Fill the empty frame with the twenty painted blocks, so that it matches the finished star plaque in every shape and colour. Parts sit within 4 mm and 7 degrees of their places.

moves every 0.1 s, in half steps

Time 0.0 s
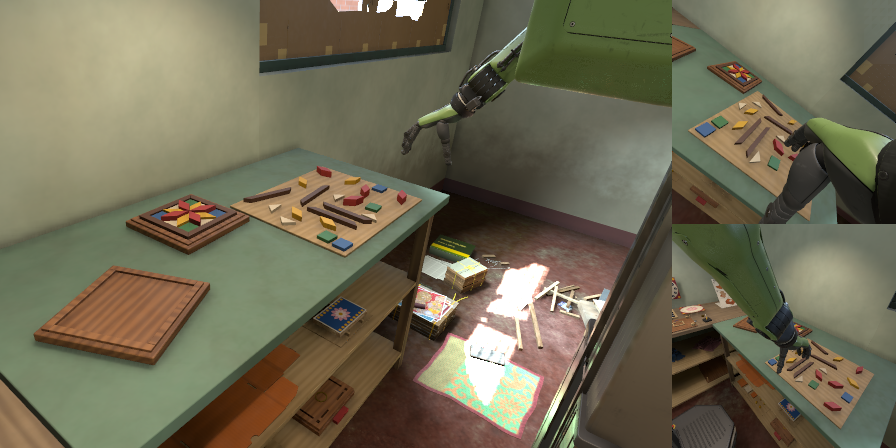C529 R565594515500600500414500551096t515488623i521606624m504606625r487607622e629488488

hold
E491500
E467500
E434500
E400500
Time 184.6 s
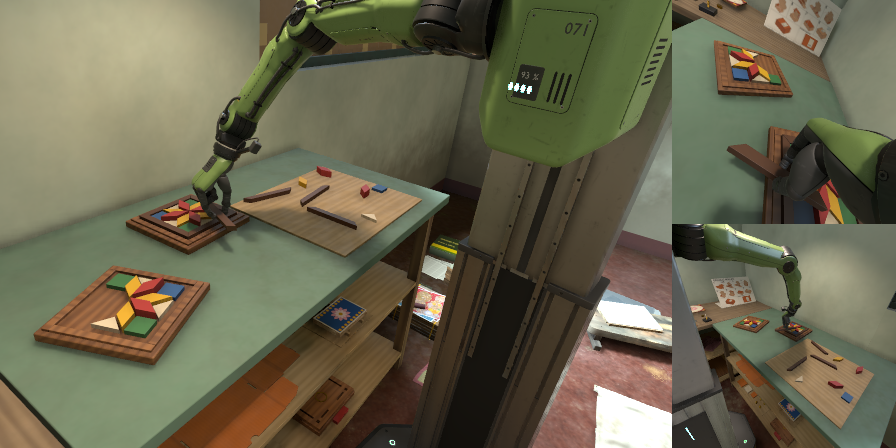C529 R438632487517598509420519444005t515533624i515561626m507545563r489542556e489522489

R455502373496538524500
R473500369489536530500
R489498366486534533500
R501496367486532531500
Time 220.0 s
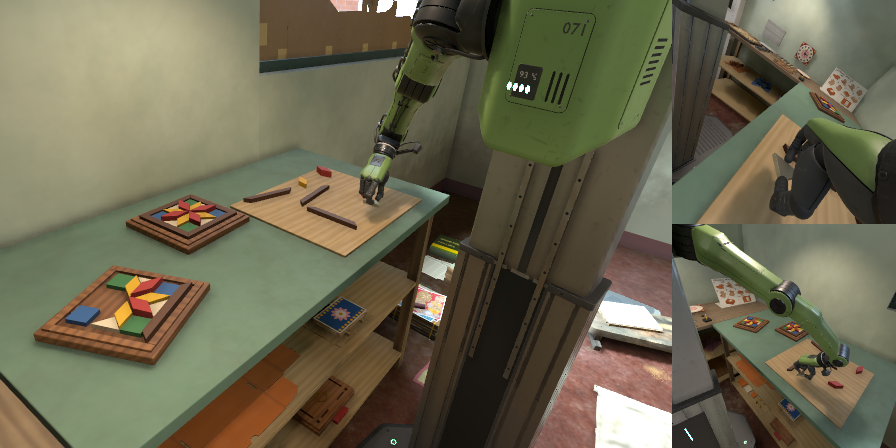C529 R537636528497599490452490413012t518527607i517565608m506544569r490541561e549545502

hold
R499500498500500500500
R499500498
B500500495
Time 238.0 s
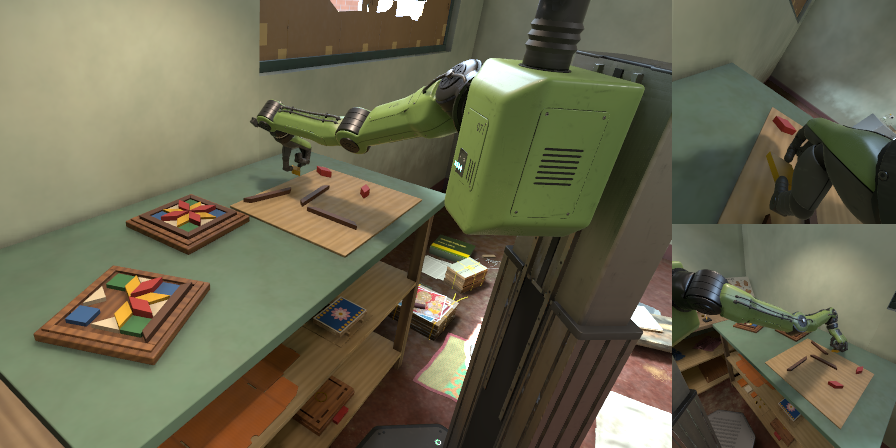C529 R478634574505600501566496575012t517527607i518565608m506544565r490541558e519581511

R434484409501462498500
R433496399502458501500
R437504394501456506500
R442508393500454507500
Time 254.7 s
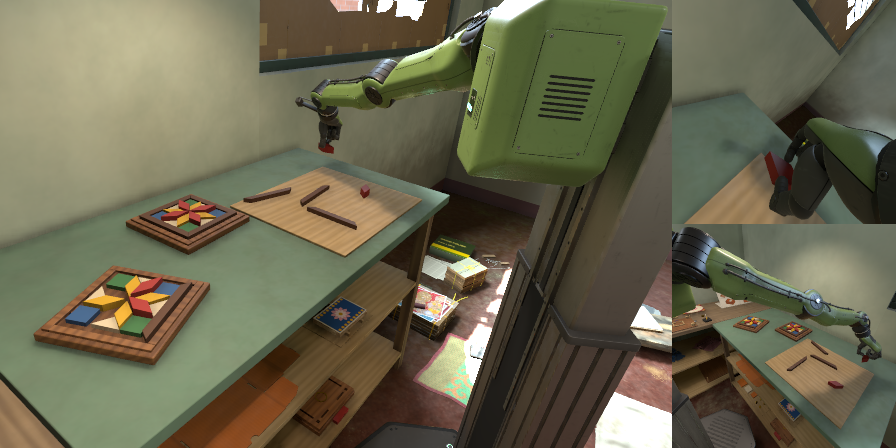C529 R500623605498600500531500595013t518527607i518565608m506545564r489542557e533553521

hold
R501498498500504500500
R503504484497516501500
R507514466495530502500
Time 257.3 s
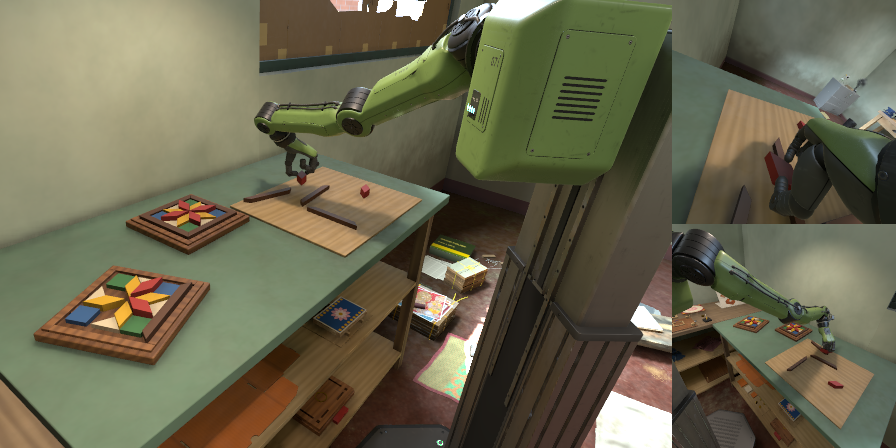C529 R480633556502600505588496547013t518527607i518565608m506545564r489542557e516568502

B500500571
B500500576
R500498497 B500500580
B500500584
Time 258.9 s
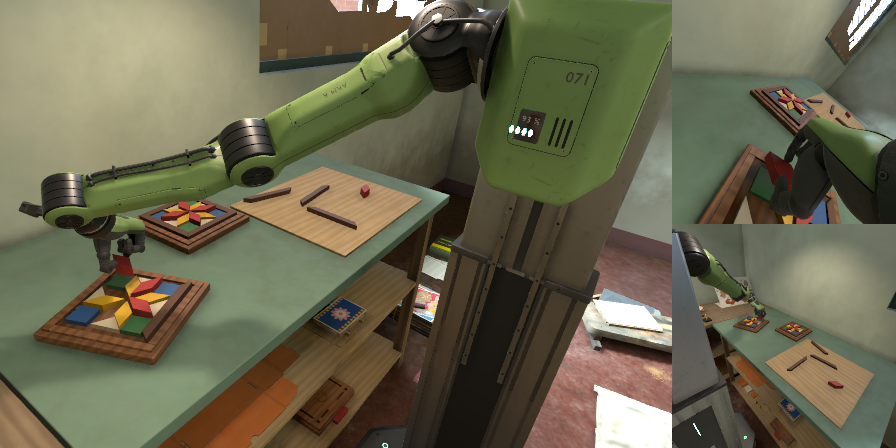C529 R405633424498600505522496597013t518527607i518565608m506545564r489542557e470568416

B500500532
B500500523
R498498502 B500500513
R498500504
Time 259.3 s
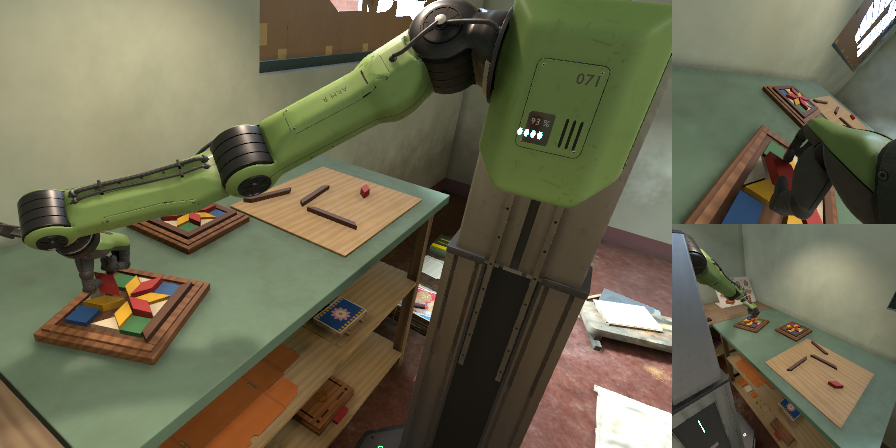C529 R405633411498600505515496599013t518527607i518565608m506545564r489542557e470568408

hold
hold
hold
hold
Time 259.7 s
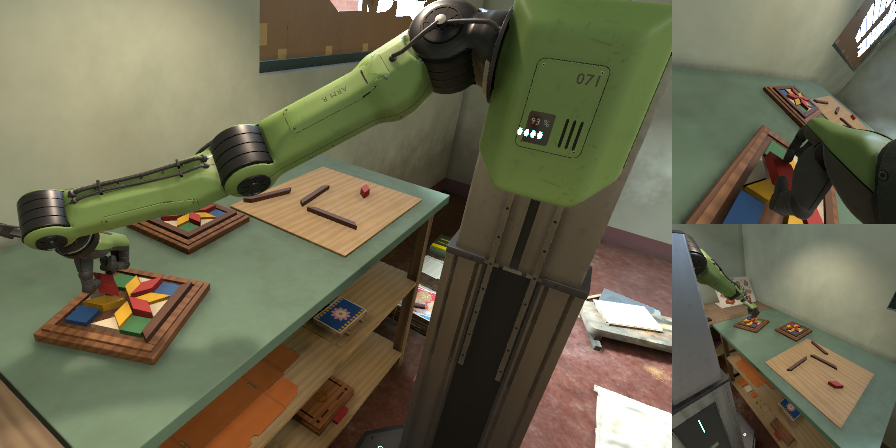C529 R405633411497600505515496599013t518527607i518565608m506545564r489542557e470568407

R501500514502502498500
R501502526502504496500
R499502528502504496500
R501504518
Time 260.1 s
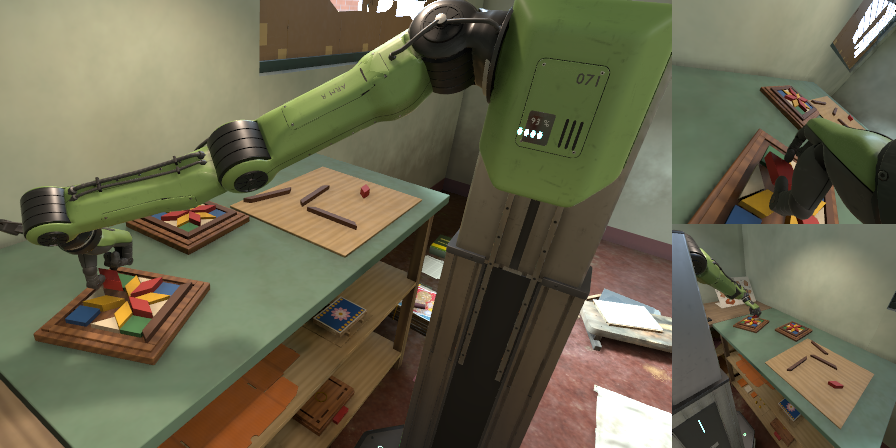C529 R405634416500600506517494598013t518527607i518565608m506545564r489542557e469566408

R500508508
R502514502498500500500
R502520500498500502500
R502522500496500502500
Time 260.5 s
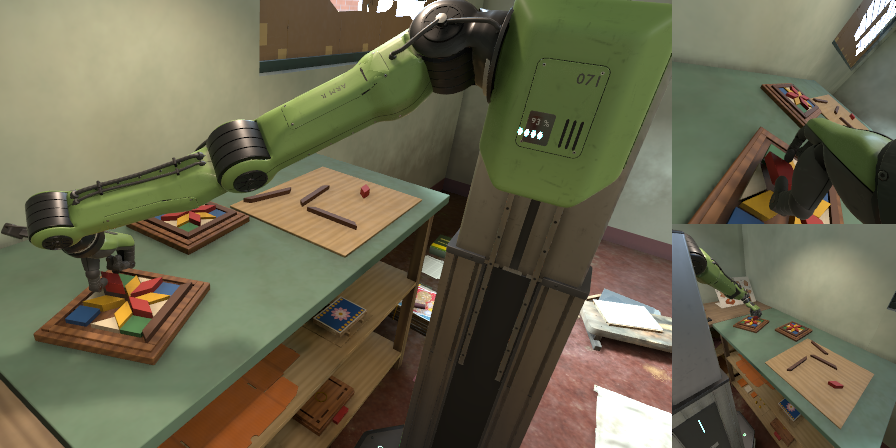C529 R405637417499600505517495598013t518527607i518565608m506545564r489542557e469566407

R502522500
R500518500496500502500
R500514500
R500508500t499502499i501494497
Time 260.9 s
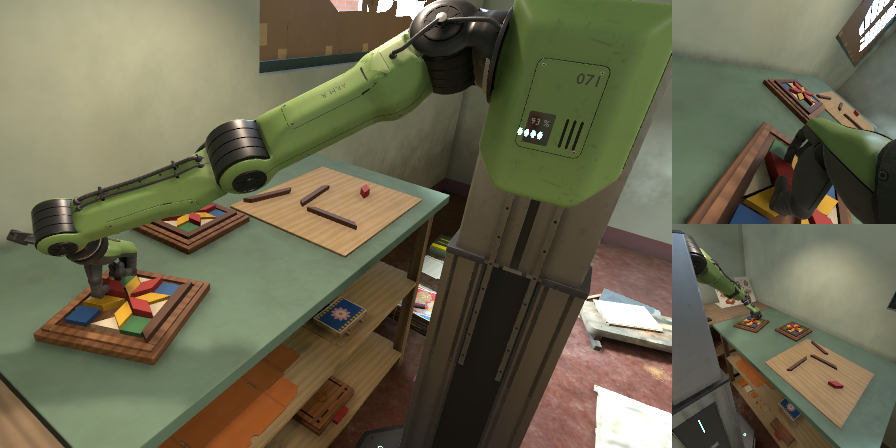C529 R405640417498600503517498598013t518527607i518565608m506545564r489542557e469565406

R500504500500500502500
R500502500
hold
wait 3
Rt500501499i500497499
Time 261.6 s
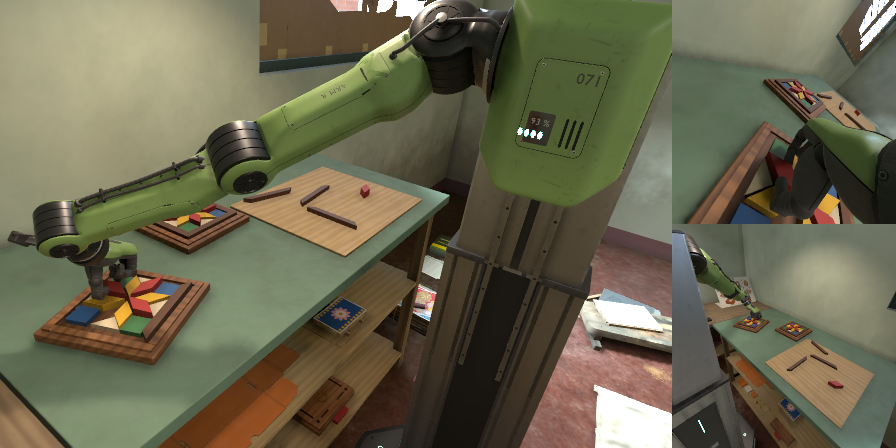C529 R405641417497600503517498598013t517527607i518565608m506545564r489542557e469566406

Rt500500499i500499500
Rt500498500i500502500
Rt500497500i500503500
Rt500496500i500505500
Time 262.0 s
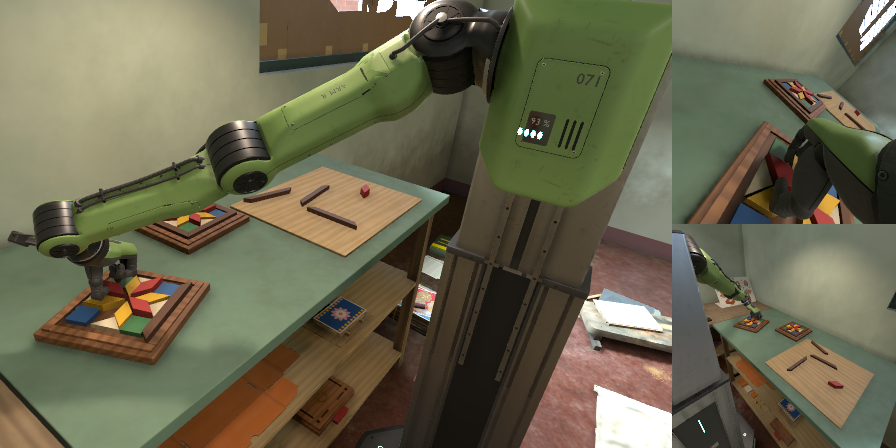C529 R405641417497600503517498598015t517525607i518566608m506545564r489542557e469566406

Rt499498500i499504500m500499505r500499504
Ri499502500m500499507r500499505
Rt500501500m500499507r501499506
R500496500m500500505r501499505
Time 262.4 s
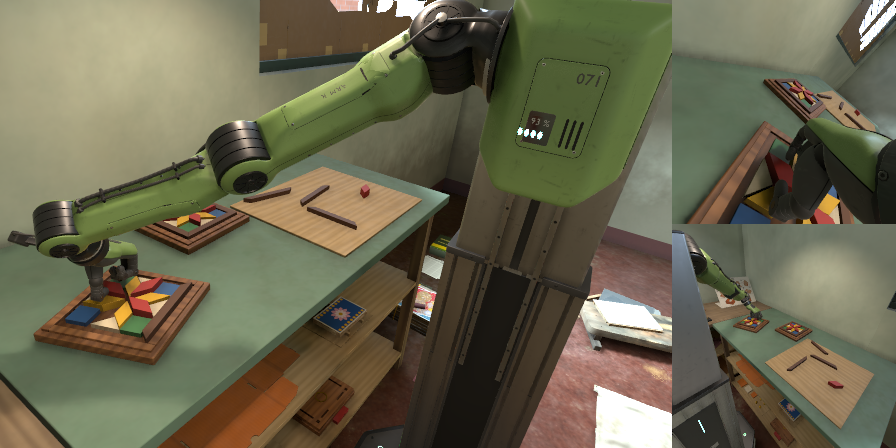C529 R405641417497600503517498598018t517523607i517570608m506543570r490541562e469566406

R500488500502500498500m500500503
R505484488504498496500m500500502r500500502
R517482469506492496500
R530488449506484496500m500500501
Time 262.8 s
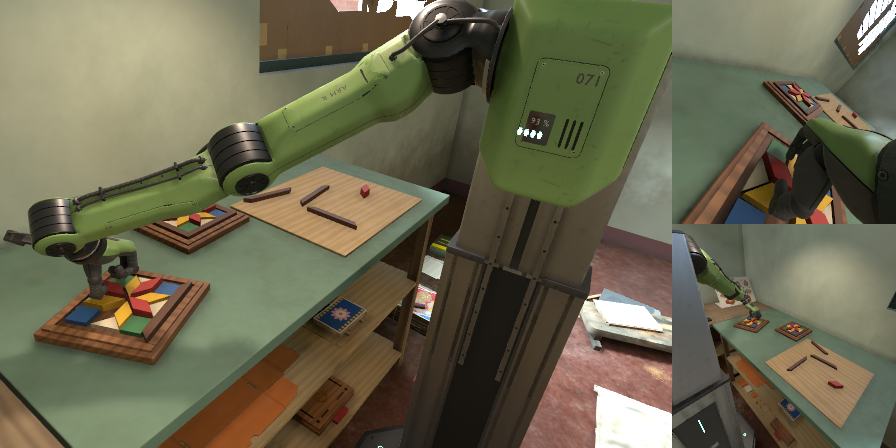C529 R406638414499600505515495599018t517524607i517570608m506543574r490540565e470568407

R543492438506480496500
R549500438504478498500
R547502446500478500500
R534502460498484500500
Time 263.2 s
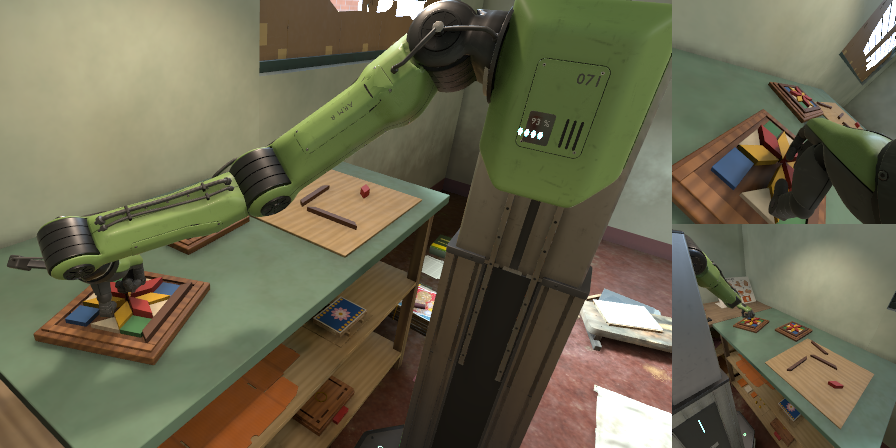C529 R415638402500600508500492600017t517524607i517570608m506543574r490540566e478578411

R517500479
hold
hold
hold
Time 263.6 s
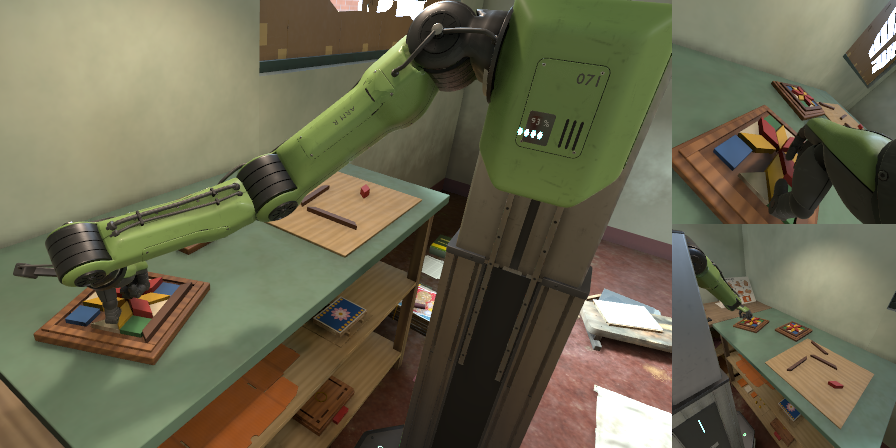C529 R417638400500600507497493600017t517524607i517570608m506543574r490540566e479580412

R500500500
hold
B500500497
B500500490
B500500480
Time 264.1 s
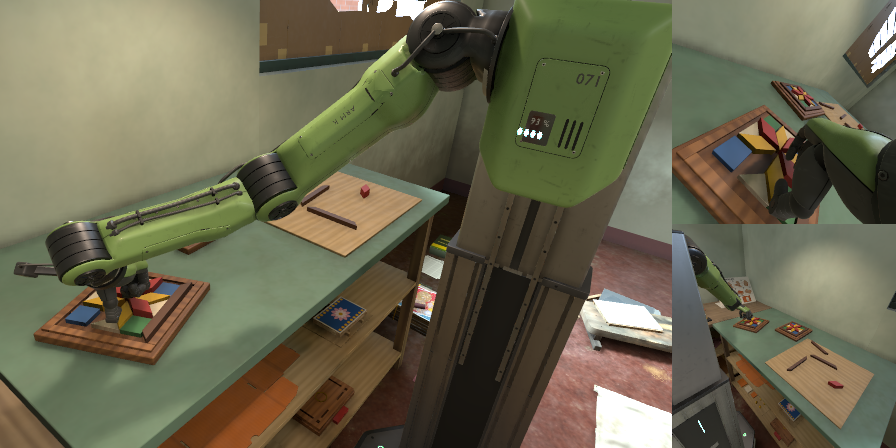C529 R417638401500600507498493600017t517524607i517570608m506543574r490540566e479580413

R500500502 B500500471
B500500463
B500500456
R500500502 B500500449
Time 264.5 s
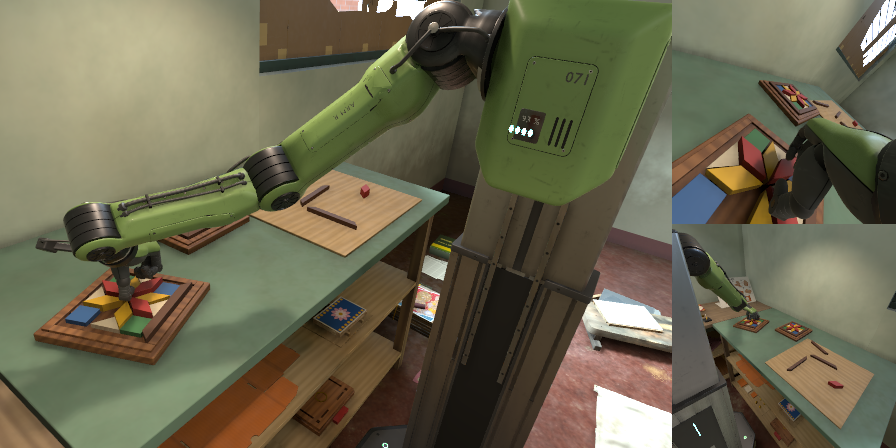C529 R417638418500600507508493599017t517524607i517570608m506543574r490540566e480580423

R500500502500500500500 B500500443
B500500436
B500500431
B500500425
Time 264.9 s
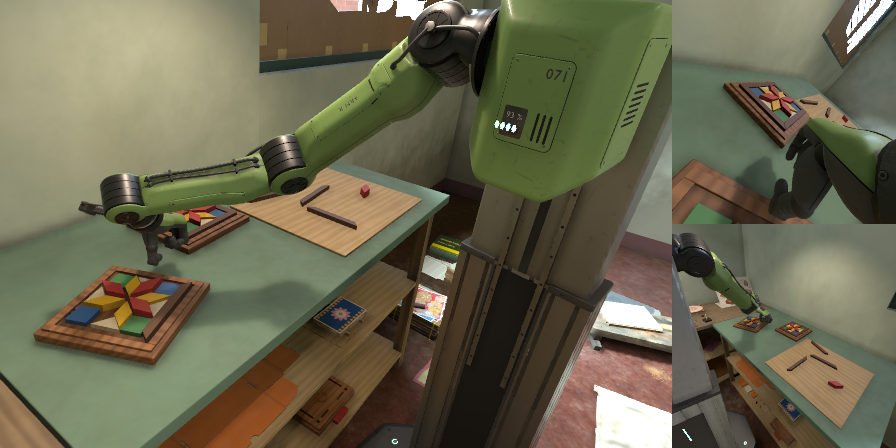C529 R422638448502600507525493597017t517524607i517570608m506543574r490540566e484580442

B500500422
R501498502 B500500418
B500500415
B500500412
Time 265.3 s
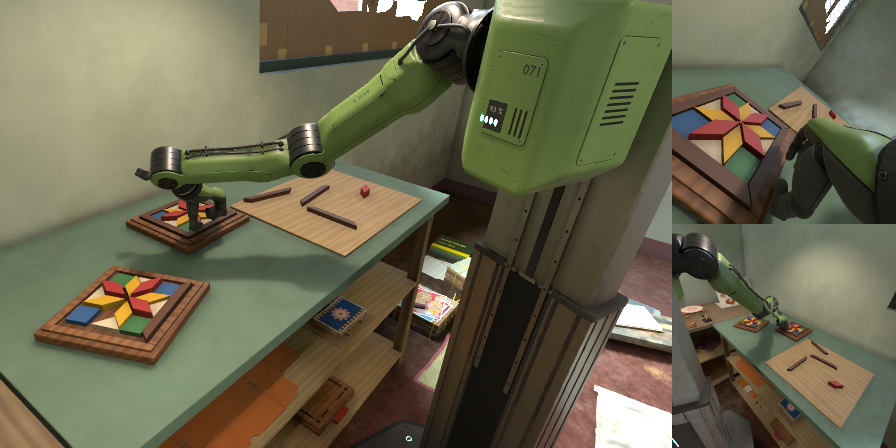C529 R435638485503600507547493588017t517524607i517570608m506543574r490540566e495580464

B500500411
B500500411
B500500412
B500500413
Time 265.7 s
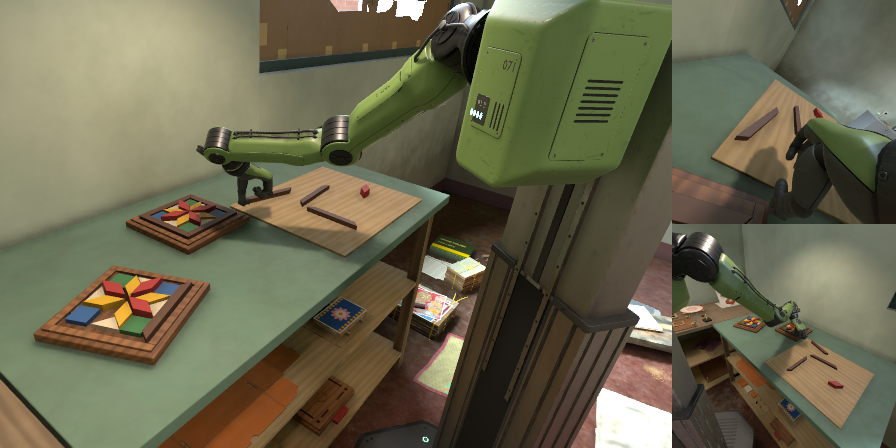C529 R459638521505600505567493574017t517524607i517570608m506543574r490540566e511580486

B500500415
B500500417
B500500421
R501500498 B500500426
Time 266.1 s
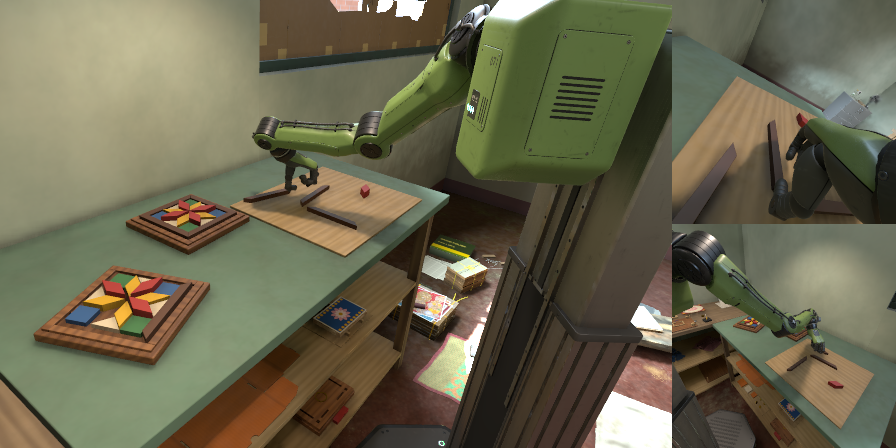C529 R489638547506600504583493556017t517524607i517570608m506543574r490540566e531580501

B500500430
B500500436
B500500442
B500500449
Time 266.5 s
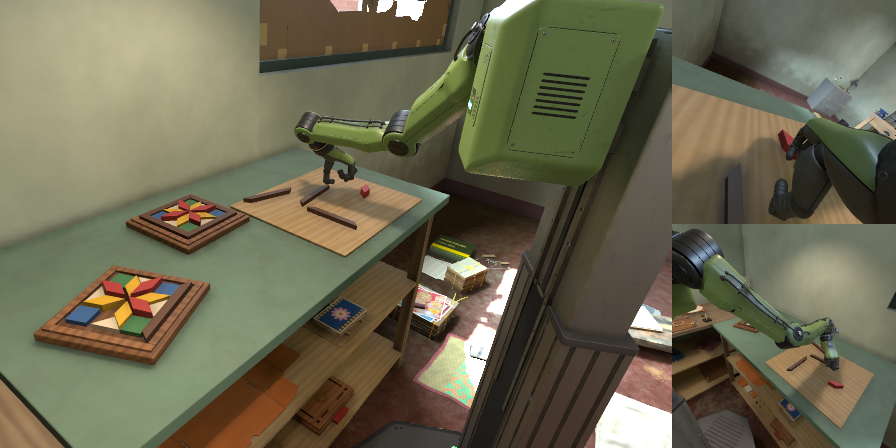C529 R516638563507600503592493540017t517524607i517570608m506543574r490540566e550580510

R499498497 B500500456
B500500464
B500500472
R498500500 B500500480
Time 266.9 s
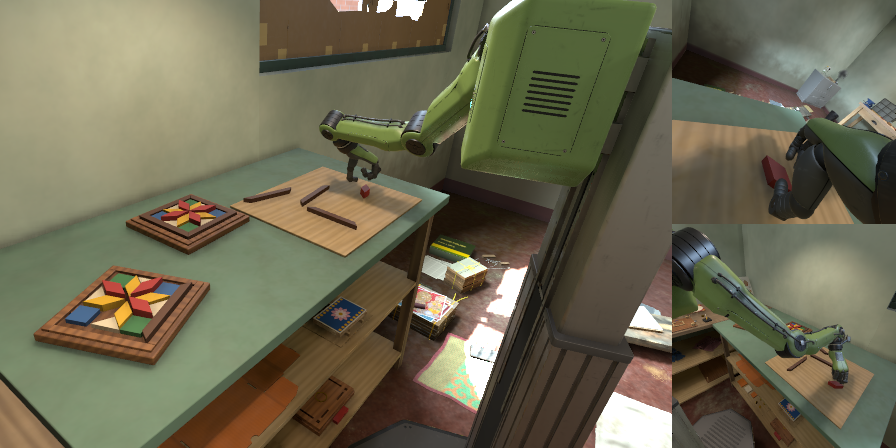C529 R533638570507600502595493529017t517524607i517570608m506543574r490540566e561580513

B500500488
R498500498
hold
hold
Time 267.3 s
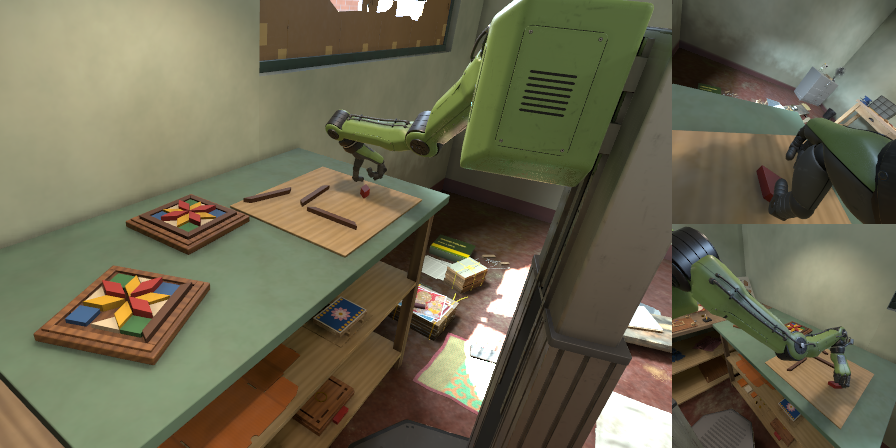C529 R536638571507600502596493527017t517524607i517570608m506543574r490540566e563580514

hold
hold
R500496500
R500484500e500484500
R500468500e500468500
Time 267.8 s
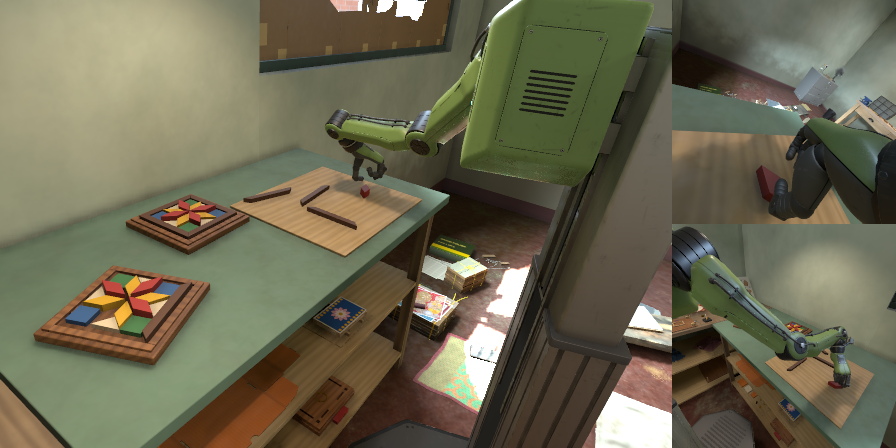C529 R536637570507600502596493527017t517524607i517570608m506543574r490540566e563579514

R500458500e500456500
R500462498e500462500
R500476498e500474500
hold
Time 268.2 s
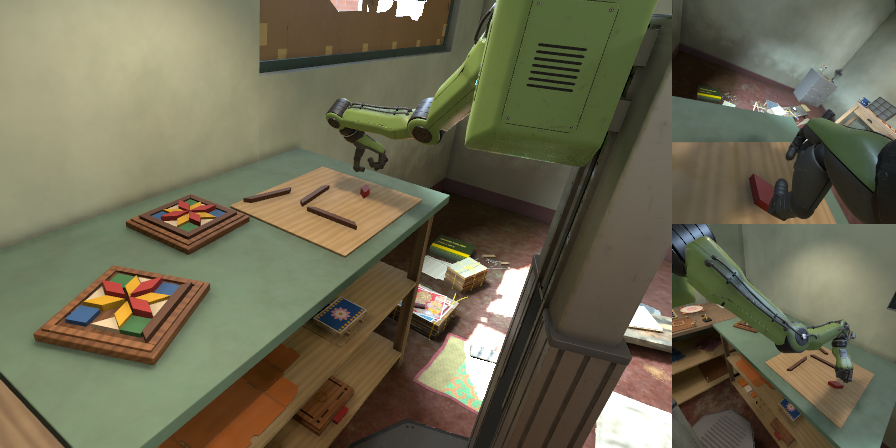C529 R536629570507600502596493527017t517524607i517570608m506543574r490540566e563571514

hold
hold
hold
R496502499t500497500i500502500
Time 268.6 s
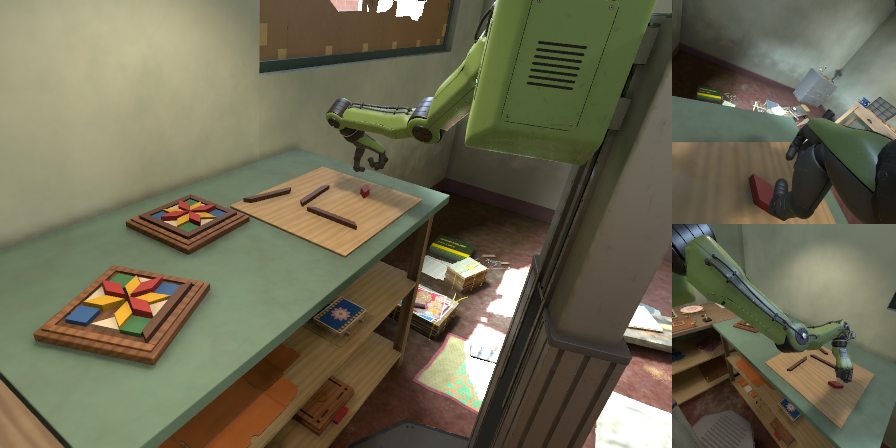C529 R536629570507600502596493527017t517524607i517570608m506543574r490540566e563571513

R495508497500500502500
R495516497i500502500
R495520497500500502500
R496526497499500504500
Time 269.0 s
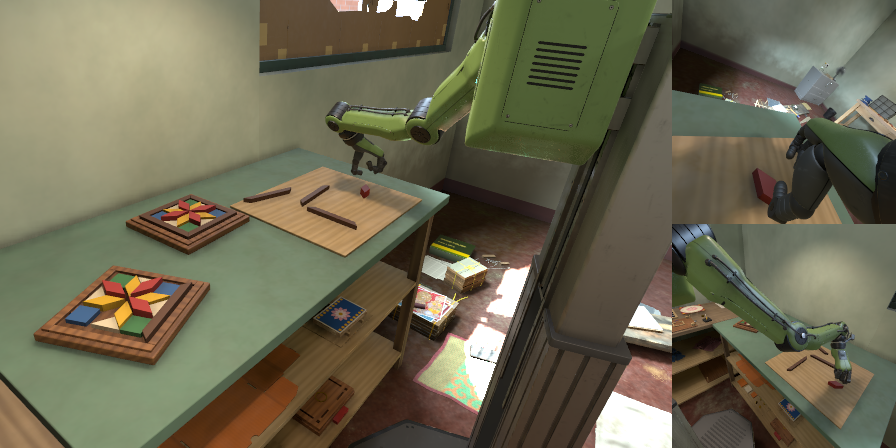C529 R535633570505600501596495527021t517521607i517572608m506543574r490540566e562572513

R496534497499500504500
R498538498499500504500
R498540498499502504500
R500534498499502504500
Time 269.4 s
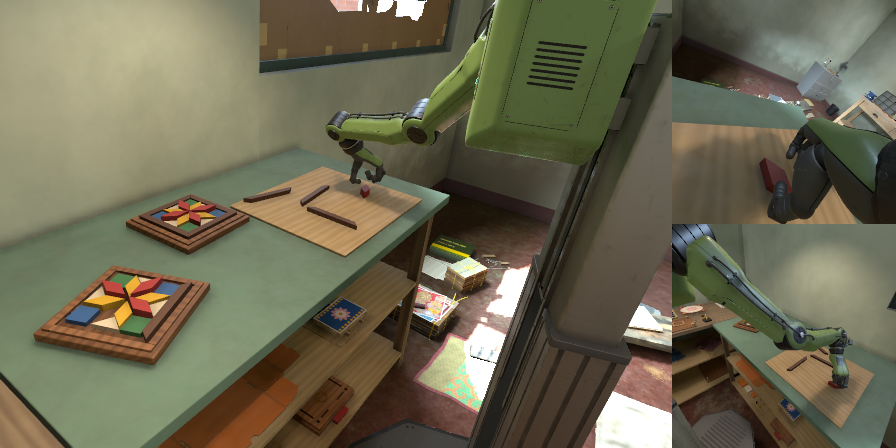C529 R535640569502600501596497527021t517521607i517572608m506543574r490540566e559572511

R500528500499500504500
R500518500
R500512500
R500506500500500502500
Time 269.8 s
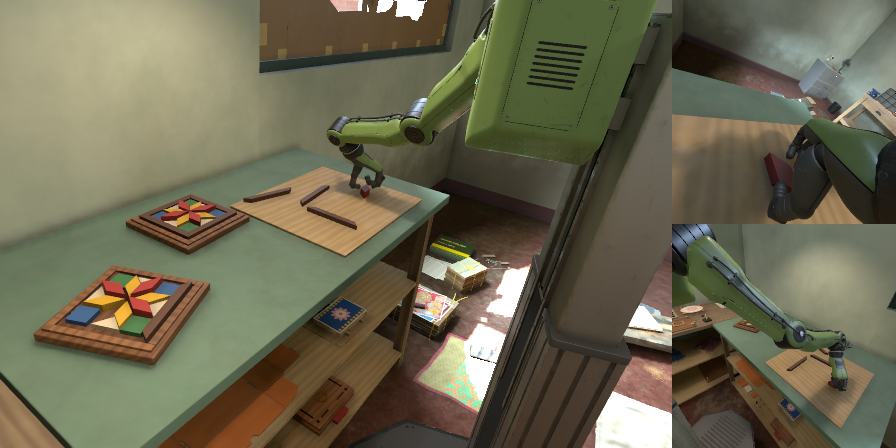C529 R535644569501600500596499527021t517521607i517572608m506543574r490540566e558572511

R498504500
hold
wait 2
Rt500505500i500495500
hold
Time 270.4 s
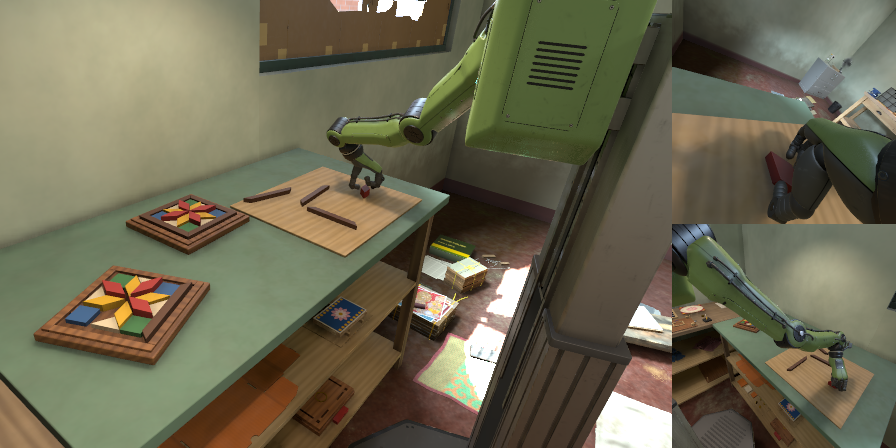C529 R535645569500600500596500527020t517522607i517571608m506543574r490540566e557572511

Ri500495500
Ri501495500
Rt500502500i501495500
Ri500495500
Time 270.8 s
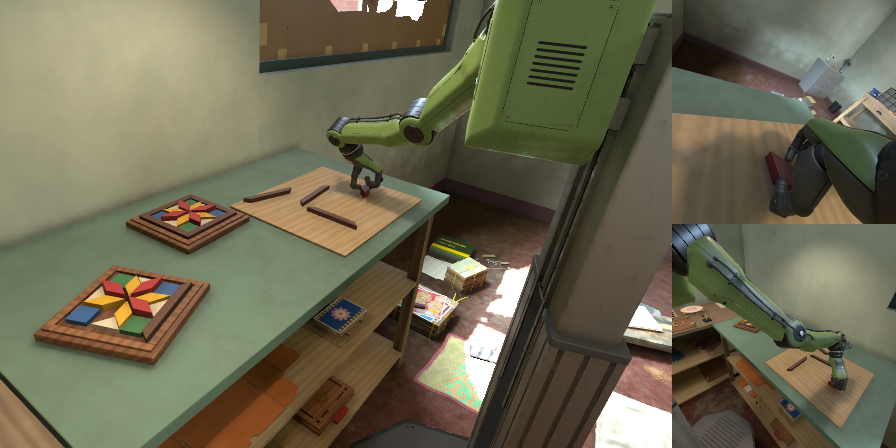C529 R535645569500600500596500527013t517526607i518565608m506543574r490540566e557572511

Rt500499499i500499499
Rt500502498i500497498m500500498r500500498
R500498500t500503498m500500497r500500497
R500494498500500498500t501504499i501496499m500500497
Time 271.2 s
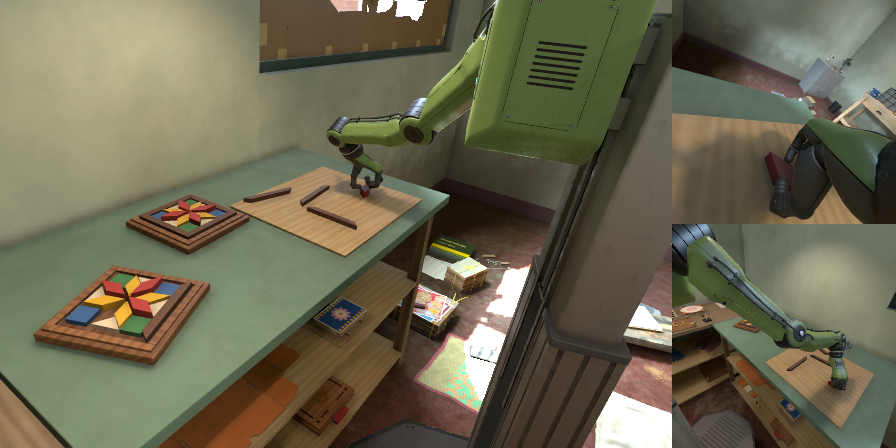C529 R535645569500600500596500527013t517526606i517565608m506543572r490540564e557572511

R500486498m500500497r500500497
R500480500500500498500t500503499i501495498m500500497r500500497
R500476500500500498500m500500497
R500472500501500496500t499503498m500500497r500500497
